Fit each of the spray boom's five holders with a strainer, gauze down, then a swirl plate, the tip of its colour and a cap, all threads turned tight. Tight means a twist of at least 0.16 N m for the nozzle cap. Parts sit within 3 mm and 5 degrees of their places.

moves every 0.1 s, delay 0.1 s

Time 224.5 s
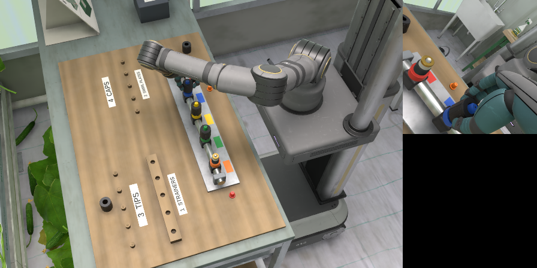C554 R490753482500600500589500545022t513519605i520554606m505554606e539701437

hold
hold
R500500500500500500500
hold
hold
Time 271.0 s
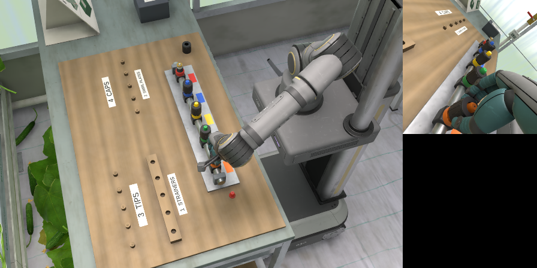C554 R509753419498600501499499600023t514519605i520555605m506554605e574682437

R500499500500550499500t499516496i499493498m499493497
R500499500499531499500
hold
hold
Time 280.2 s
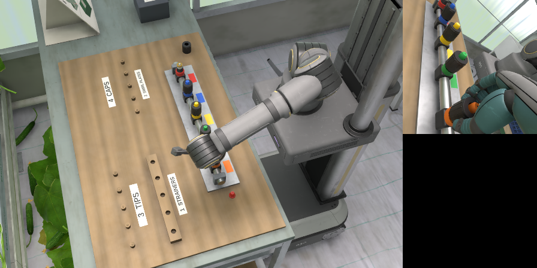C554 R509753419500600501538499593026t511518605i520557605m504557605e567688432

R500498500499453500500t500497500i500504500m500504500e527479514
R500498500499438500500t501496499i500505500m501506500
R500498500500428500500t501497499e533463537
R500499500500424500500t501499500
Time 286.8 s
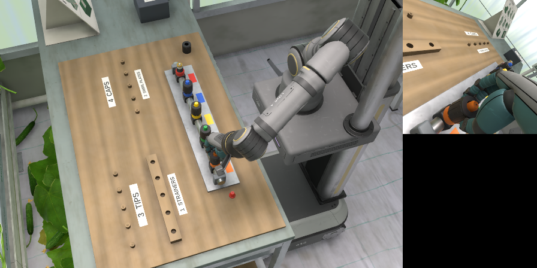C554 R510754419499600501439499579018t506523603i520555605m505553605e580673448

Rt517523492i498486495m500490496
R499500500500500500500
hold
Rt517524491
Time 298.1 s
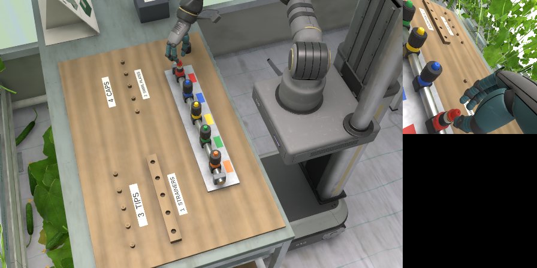C554 R482742503501600496428498431029t512518605i520559606m505559605e572714547

R506508542501538500500t500494500e540485495
R508520552502550500500i500503500e547475489
R508531556502560500500e544464482
R508537555502563500500e530457478
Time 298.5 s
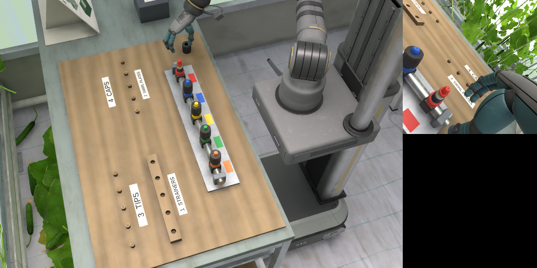C554 R484744517500600497405499469048t512509605i520569605m505570605e586707545

R507539551502558500500e513459479
R506538545502549499500e499466484
R504531534501535499500
R503523523501522500500
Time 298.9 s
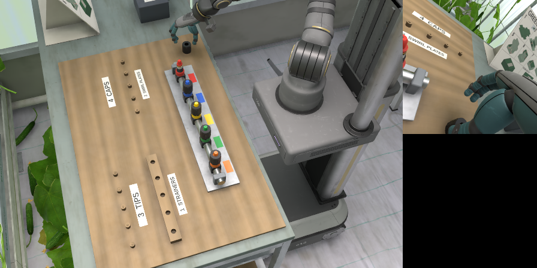C554 R486757534500600499405500533048t512509605i520570605m505570605e588695539

R501513512501511500500
hold
hold
R499500500
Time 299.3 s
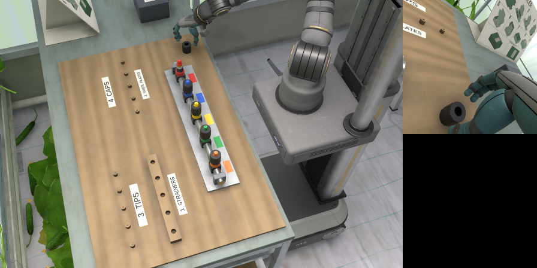C554 R487762539500600500411500546048t512509605i520570605m505570605e587694539

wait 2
R499504500t500504500i500495500m500495500
R498508499
R498511499t500505500i500495500m500495500
R498512499t500504500i500495500m500495500
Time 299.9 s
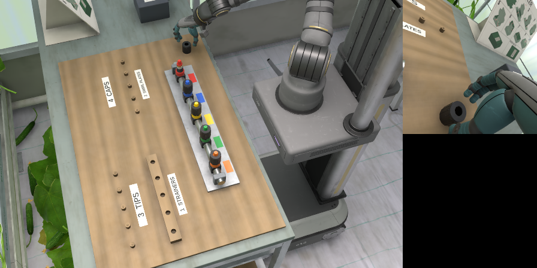C554 R487763539500600500411500546041t512512605i520565605m505566605e586695539

R499509500t500504500i500495500m500495500
R499507500t500505500i500495500m500495500
Rt500505500i500495500m500495500
Rt500505500i500495500m500495500
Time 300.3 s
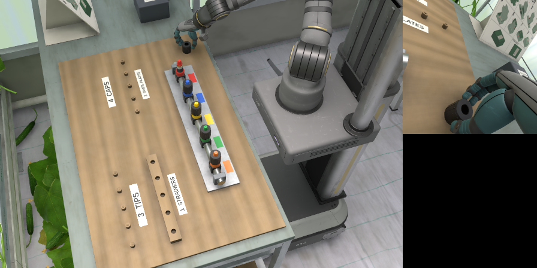C554 R487766539500600500411500546030t513517605i520560605m505560605e585695540

Rt500506500i500495500m500495500
Rt500501500i500499500m500495500
R499495499500499500500t500503499i499498500m500499500
R499488498500494500500t501508498i499497499m500498499
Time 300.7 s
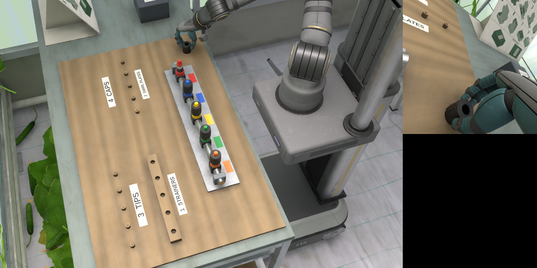C554 R486766539500600500411500545025t512518605i520557606m505556606e585695540

R498479492500480500500t501513497i499495499m500497498e512507501
R498472486500464499500t501513497i499494498m500495498e516521507
R497470481500450500500e513538515
R496470479500441500500i499493498m500494498e502549520
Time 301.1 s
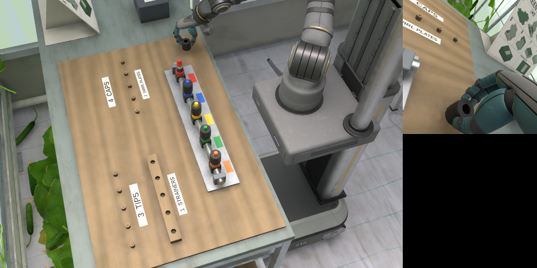C554 R486758535501600500401501515023t513521605i520557605m505556605e589700541

R496473479500437501500e487551521
R496476478500435500500e471545518
R496478478500435500500e457536514
R497480477500435500500
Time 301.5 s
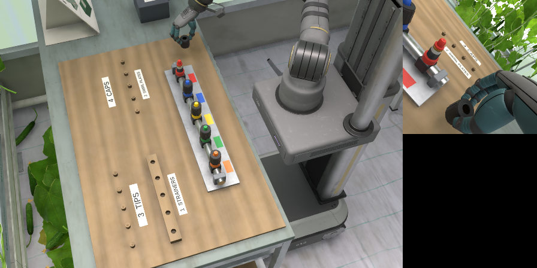C554 R485749527500600500422500438023t513521605i520557605m506556605e582716548

R497481477500435500500
R496483477500435500500
R496483476500435500500e434501490
R496484475500436500500e434491483
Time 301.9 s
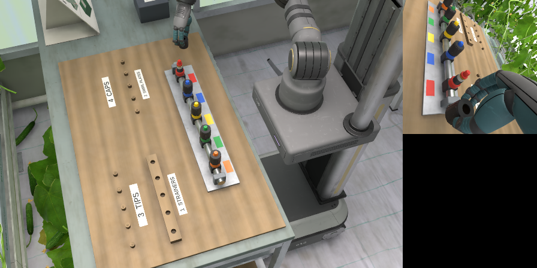C554 R484744521500600500476500403023t513521605i520557605m506556605e562719547

R496485473500436500500e442477476
R496486471500436500500e447460468
R495488467500437500500e453457462
R495491465500441500500e458457457
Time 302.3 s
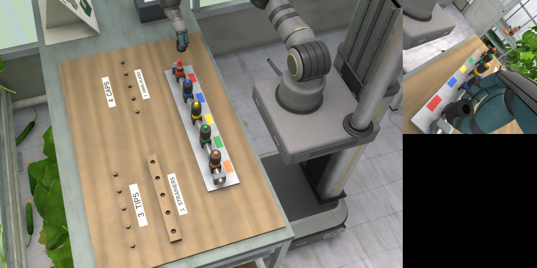C554 R483739511500600500548500412023t513521605i520557605m506556605e544709537

R496497469500453500500e470465462
R497501477500468500500e481474471
R499503487500483500500e491486484
hold
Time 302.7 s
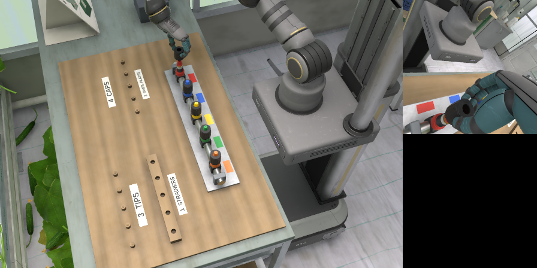C554 R482739503500600500581500442023t513521605i520557605m506556605e536699527

hold
hold
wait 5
R500503500500499500500
R500506499e501497499
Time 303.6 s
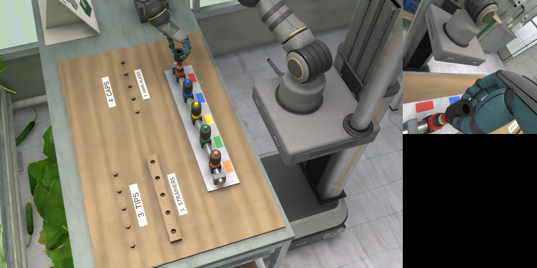C554 R482739502500600500582500443023t513521605i520557605m506556605e536699526

R500510499e501496499
R500513499e501496499
R500516500
R500517500
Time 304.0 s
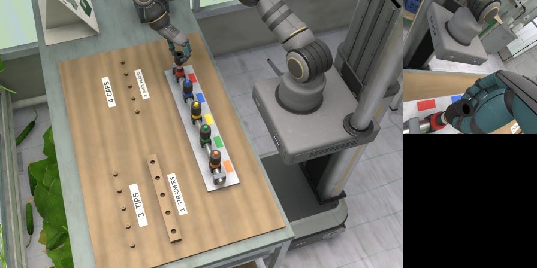C554 R482743502500600500583500444023t513521605i520557605m506556605e536698526

R500515500
R500512500
R500509500
R499507500
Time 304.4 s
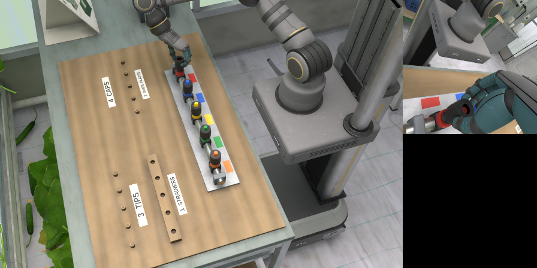C554 R483748502500600500583500444023t513521605i520557605m506556605e536699527

hold
hold
hold
hold
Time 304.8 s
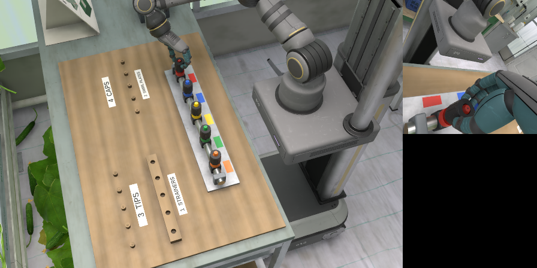C554 R482749502500600500583500444023t513521605i520557605m506556605e536700527

R500501500500504500500t500515496i499492498m499493497
R500502500500510500500t500516496m499492497
R500502500500524500500
R500501500500538501500t501516496i499492498
R499501500500554501500
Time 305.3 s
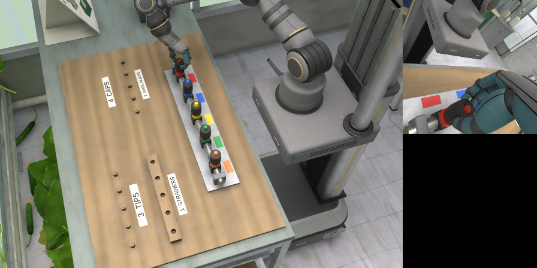C554 R482749502500600500568500427022t511521604i520556605m505556605e539698529

R499501500500565500500
R499500500500572500500e558473510
R499500500499575500500
R499500500499576500500
